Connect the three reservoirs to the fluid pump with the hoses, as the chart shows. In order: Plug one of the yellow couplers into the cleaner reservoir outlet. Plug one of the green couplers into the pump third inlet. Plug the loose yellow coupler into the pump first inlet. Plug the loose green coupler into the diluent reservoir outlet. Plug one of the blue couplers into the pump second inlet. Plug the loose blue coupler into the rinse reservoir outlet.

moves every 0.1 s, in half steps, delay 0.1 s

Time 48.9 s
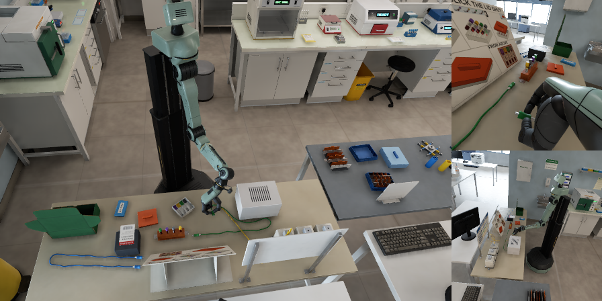C548 R502884462517590460404505472002t520538629i525564632m508554576r486552568e473820568

R500540500501496506500
R500532500
R500524500t502514493i503484490
Rt501505498i501494497
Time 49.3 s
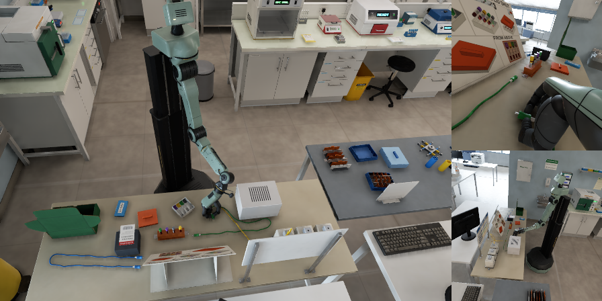C548 R502893462513592462405500468002t520538629i525564632m508554576r486552568e475820566

R499508502t500499500i500500501
Ri499500500
Rt500498500i500501500
hold
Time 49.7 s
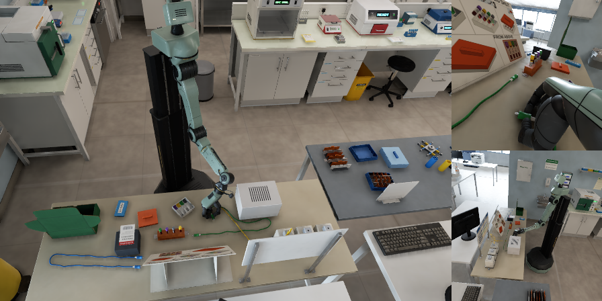C548 R502893462513591461405500468004t520537629i525566633m508554576r486552568e475820566

Rt500497501i500502500
Rt500493501i499508499m500499504r500498503
Rt501490501i498516498m500499507r501497507
Rt502489502i498516498m500500507r501497508
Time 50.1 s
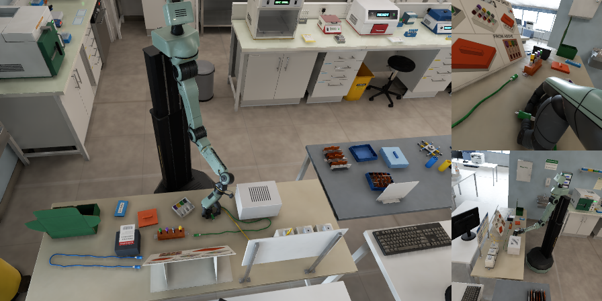C548 R502894462513591462405500468008t521534628i525568632m508553576r486552568e475820566

Rt501492501i498512498m500500507r501498508
Rt500497501i499503500m500500508r500499506
Rt499503500i500497500
Ri500497501
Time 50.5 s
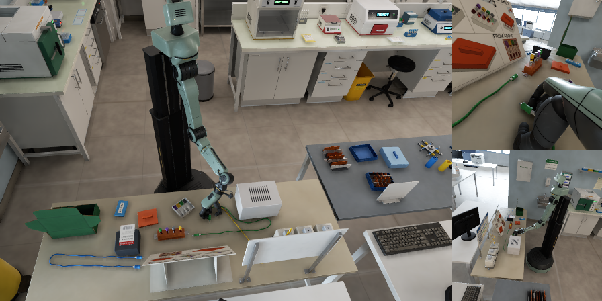C548 R501894462513591462405500468024t523526628i523585629m508553586r487548578e475820566

Rt499504500i500496501
Rt499504500i500497500
Ri500497500
Rt500503500
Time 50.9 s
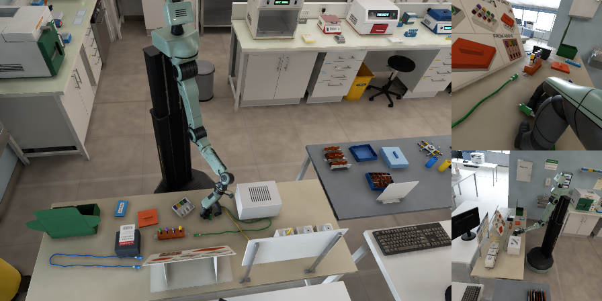C548 R502894462513591462405500468018t522530628i523581630m508553590r487548580e475820566

Rt500501500
Rt500505499i501494498m500500498r500501498
Rt501509497i502490496m500499496r500500496
Rt501510497i502489496
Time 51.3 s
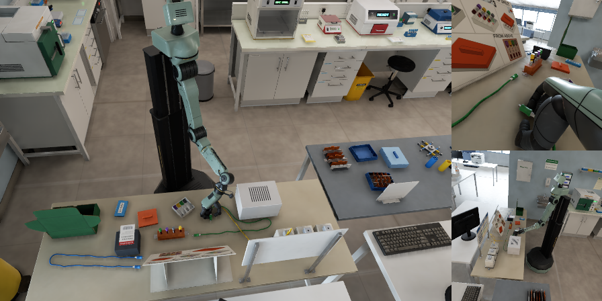C548 R502894462513591462405500468014t523532628i523578630m508553589r487548579e475820566

Rt499499501i499505502m500500502r500500502
Rt498495503
Rt498494503i498510503
Rt499495503i499505502r500500501
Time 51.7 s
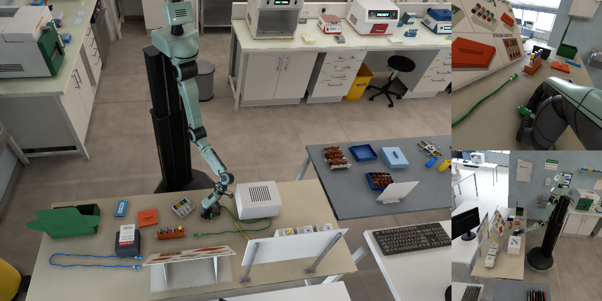C548 R502894462513591462405500468009t523537627i524576629m508552589r487548579e475820566

Rt499495502
hold
hold
R500502500
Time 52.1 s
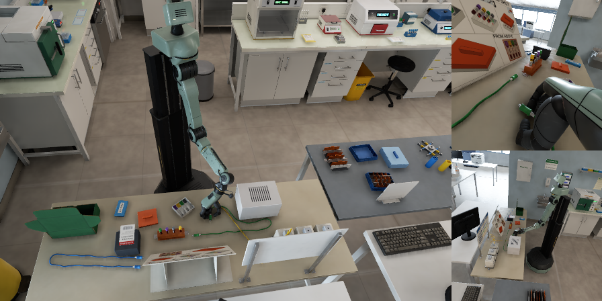C548 R502894462513591462405500468014t522533629i523580631m508553590r487548580e475820566

R500500497
R500500493i500500501
R501502491t500499501i500499500
Rt500500501
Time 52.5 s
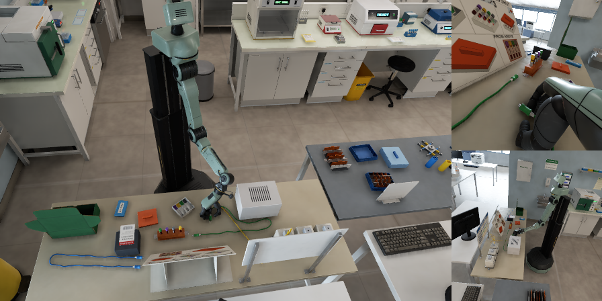C548 R502894461513591462405500468016t522531629i523581631m508553590r487548580e475819565

R500506497t500501500
hold
Rt500502500i500499499
hold
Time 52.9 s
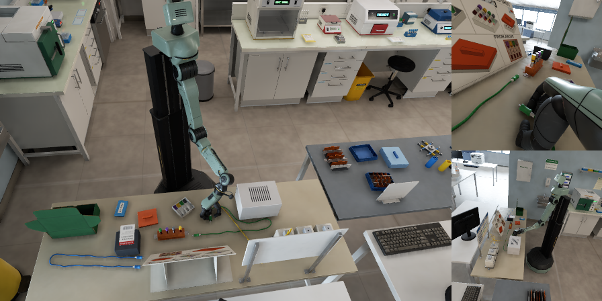C548 R502894461513591462405500468015t522532629i523580631m508553590r487548580e475819564

hold
Rt500502500i500499500
hold
hold
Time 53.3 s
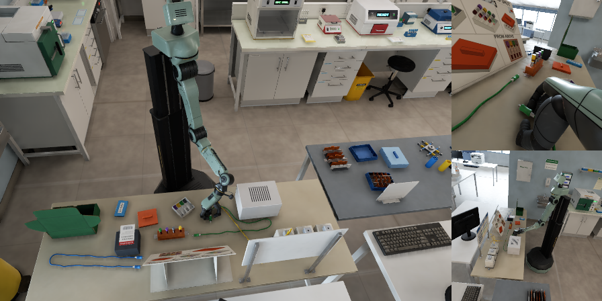C548 R502894460514591462405500468014t522533629i523579630m508553590r487548580e475819564

hold
hold
Rt500501500
hold
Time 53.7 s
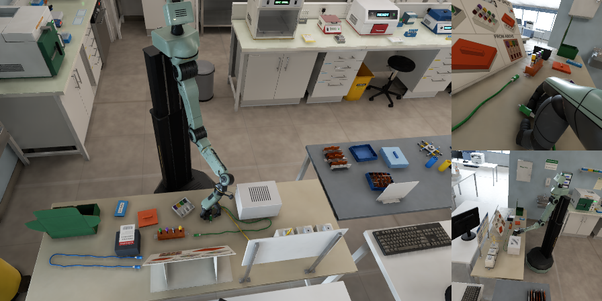C548 R502894460513591462405500468013t522534628i523579630m508553590r487548580e475819564

Rt500501499
hold
R500500500
R500488500500502500500
R499474502500504500500t500499501i500501501
R499470502500510500500
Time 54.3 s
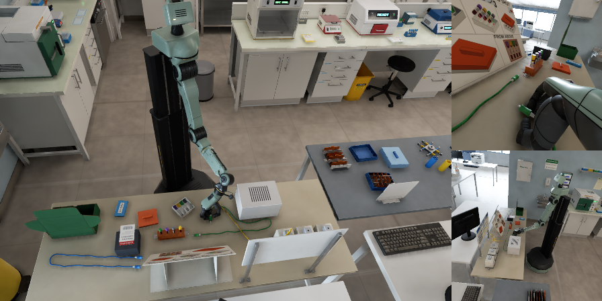C548 R501893460513591462405500468012t522535628i523578630m508553590r487548580e475819564

R497476500499516502500
R498482499499516502500i500500499
R497488500500514500500
R497490500500512500500
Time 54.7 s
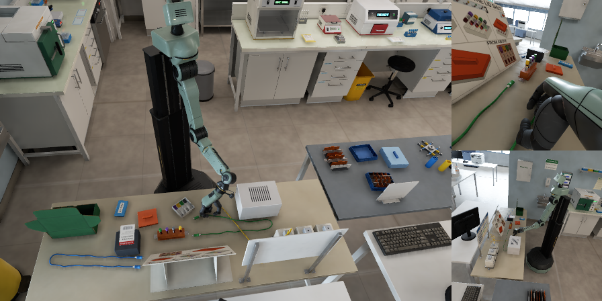C548 R501887461509591460402500478013t522534628i523579631m508553590r487548580e477819563

R497492500500510500500
R498496499
hold
hold
